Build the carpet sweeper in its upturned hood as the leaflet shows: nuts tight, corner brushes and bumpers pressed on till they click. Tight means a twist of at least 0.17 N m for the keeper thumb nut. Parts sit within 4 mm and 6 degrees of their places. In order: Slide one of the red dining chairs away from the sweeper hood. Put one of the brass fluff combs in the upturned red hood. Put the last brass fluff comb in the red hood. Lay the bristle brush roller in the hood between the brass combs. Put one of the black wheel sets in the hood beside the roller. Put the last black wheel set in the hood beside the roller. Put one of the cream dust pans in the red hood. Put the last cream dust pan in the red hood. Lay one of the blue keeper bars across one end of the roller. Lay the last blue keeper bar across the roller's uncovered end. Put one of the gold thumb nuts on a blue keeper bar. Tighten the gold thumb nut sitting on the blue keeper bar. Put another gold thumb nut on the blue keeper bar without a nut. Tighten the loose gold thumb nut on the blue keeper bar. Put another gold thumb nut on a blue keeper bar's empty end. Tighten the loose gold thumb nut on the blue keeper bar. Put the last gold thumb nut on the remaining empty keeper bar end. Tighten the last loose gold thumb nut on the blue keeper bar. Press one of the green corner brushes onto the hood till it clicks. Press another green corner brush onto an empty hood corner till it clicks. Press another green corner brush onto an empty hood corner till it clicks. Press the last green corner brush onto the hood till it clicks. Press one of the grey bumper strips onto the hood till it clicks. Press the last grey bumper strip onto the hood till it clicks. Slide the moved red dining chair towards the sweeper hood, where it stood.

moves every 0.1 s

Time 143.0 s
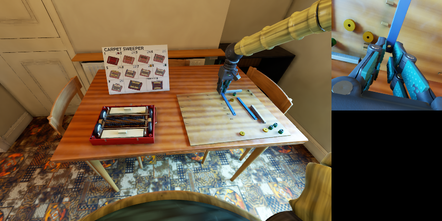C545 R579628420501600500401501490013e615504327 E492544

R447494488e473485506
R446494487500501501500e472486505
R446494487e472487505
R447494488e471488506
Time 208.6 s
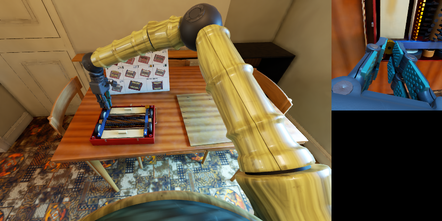C545 R416631387499600491481491402015e524529357 E492544

R522504492506500499500
R513505494511500497500
R499504497513500497500
R487503500511500497500
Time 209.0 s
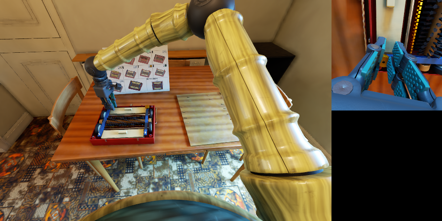C545 R421631386500600505481505402016e525519353 E492544

R476503504e473502493
R472504507499500499500e478516501
R478505507493500501500e488525509
R488505507489500503500
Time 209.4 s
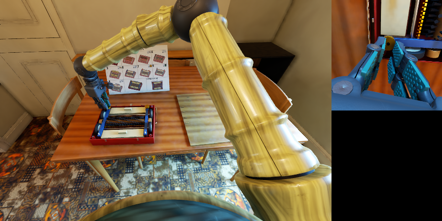C545 R412631387502600504481505402016e516524353 E492544

R502504504488500504500
R514504501490500504500
R524504497
R527504494500500501500
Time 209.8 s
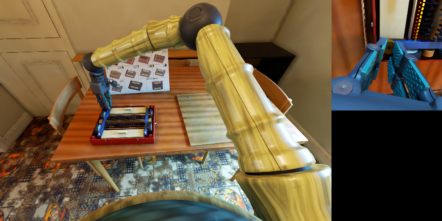C545 R416631388499600490481490402015e523529357 E492544

R522504492507500499500e517482496
R516505493509500498500e507481493
hold
R503504499501500499500
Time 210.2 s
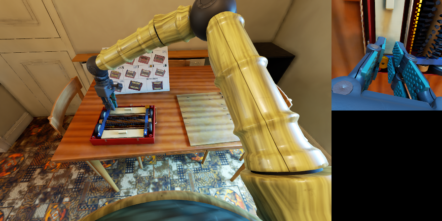C545 R423632386499600500481500402016e528522355 E492544

R502504500
hold
R499503500502500498500
R493503500507500497500
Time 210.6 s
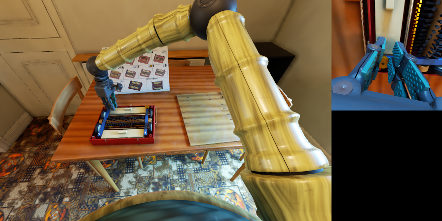C545 R422632386499600502481502402016e527521354 E492544

R484503502509500497500
R475504504506500498500
R473504507500500499500
R479504508493500501500e489526510
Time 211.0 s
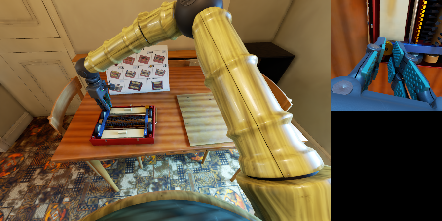C545 R414631387502600509482509402016e517520351 E492544

R488505507489500503500
R502504504487500504500
R513503501490500504500
R524504496494500502500
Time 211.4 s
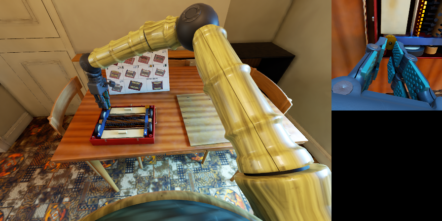C545 R413631388499600491481491402016e521530357 E492544

R527504493500500500500
R523504492507500499500e516481495
R513505493511500498500e503478490
R499503497513500497500e485478486
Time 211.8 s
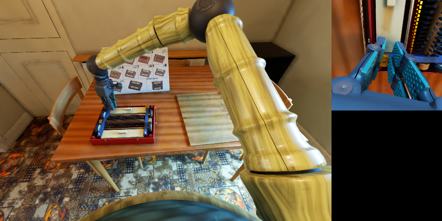C545 R422631386499600500481500402015e527522355 E492544

R487503500511500496500
R476503503
R473504507500500499500
R478504508493500501500
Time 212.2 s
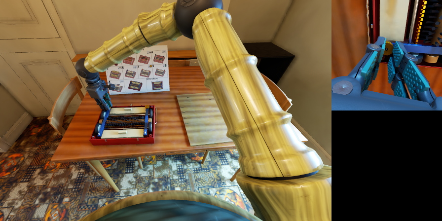C545 R414631387502600509481509402016e517520351 E492544

R488505507488500503500
R501504504488500504500e516527517
R513503501490500504500
R524503496
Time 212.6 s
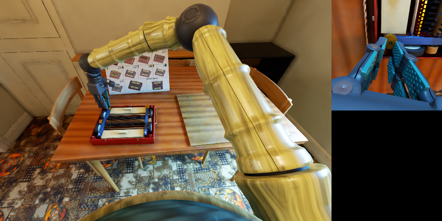C545 R413631388499600492481492402016e521530357 E492544

R529504493500500501500
R524504492506500498500
R514505494511500497500
R501504496512500496500
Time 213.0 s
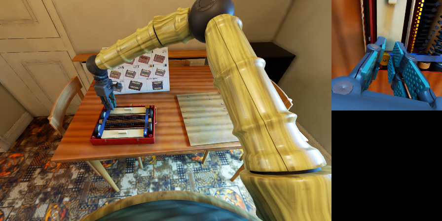C545 R421632386498600501482500402016e527522355 E492544

R492503499511500496500e477486487
R485503502507500497500e478496492
R485502504501500499500
R492500504493500501500
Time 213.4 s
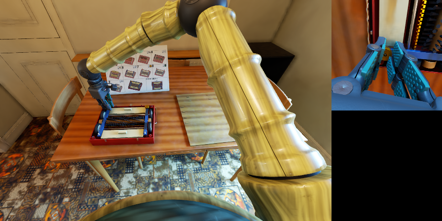C545 R417632386502599510482510402016e520519351 E492544

R497498504489500503513
hold
hold
hold
